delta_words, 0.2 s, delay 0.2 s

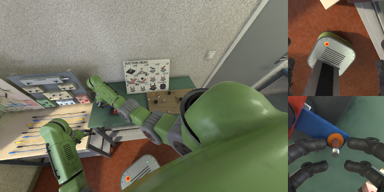R -311 678 446, 0 100 0, -76 0 -65, 26, tips 18 -19 131, 18 22 131, -18 19 131, -18 -19 131. L -386 670 145, 0 100 0, 44 0 90, 126, tips 18 74 147, 18 -74 147, -18 -74 147, -18 74 147. Base. Head -35 52. Camera 740, 0 79 62, 100 0 0

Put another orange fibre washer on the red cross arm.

R right 5 up 51 cw 1t500498500i500499500m500502500r500498500 L right 0 tipaway 0 B500500500
